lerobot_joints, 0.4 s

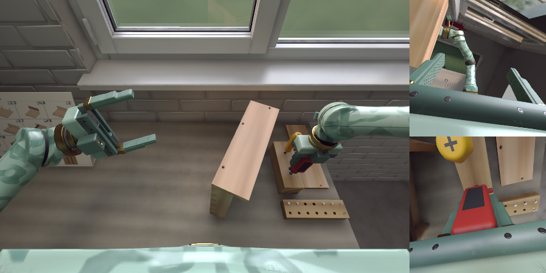R joints 89 57 -122 106 95 -66 -108, 389 -312 157, -1 1 -100, -1 -100 -1, 42. L joints -1 48 -12 124 148 -49 32, 360 133 405, 25 -96 12, 14 16 98, 110. Torso joints 438. Base. Head 0 55. Camera 108 0 704, 57 0 -82, 0 -100 0
{"right_j1.pos": 88.8, "right_j2.pos": 57.0, "right_j3.pos": -121.9, "right_j4.pos": 106.4, "right_j5.pos": 94.9, "right_j6.pos": -66.4, "right_j7.pos": -107.6, "right_grip.pos": 38, "left_j1.pos": -0.6, "left_j2.pos": 48.0, "left_j3.pos": -11.8, "left_j4.pos": 124.0, "left_j5.pos": 147.6, "left_j6.pos": -49.2, "left_j7.pos": 32.2, "left_grip.pos": 100, "t1.pos": 437.6, "forward.pos": 0.0, "left.pos": 0.0, "turn_left.pos": 0.0, "pan.pos": 0.0, "tilt.pos": 55.0}

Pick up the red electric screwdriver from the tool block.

{"right_j1.pos": 91.2, "right_j2.pos": 58.4, "right_j3.pos": -121.6, "right_j4.pos": 109.0, "right_j5.pos": 96.3, "right_j6.pos": -69.0, "right_j7.pos": -106.8, "right_grip.pos": 29, "left_j1.pos": -0.8, "left_j2.pos": 48.1, "left_j3.pos": -11.7, "left_j4.pos": 124.1, "left_j5.pos": 147.7, "left_j6.pos": -49.3, "left_j7.pos": 32.2, "left_grip.pos": 100, "t1.pos": 437.6, "forward.pos": 0.1, "left.pos": 0.0, "turn_left.pos": 0.0, "pan.pos": -0.1, "tilt.pos": 55.0}
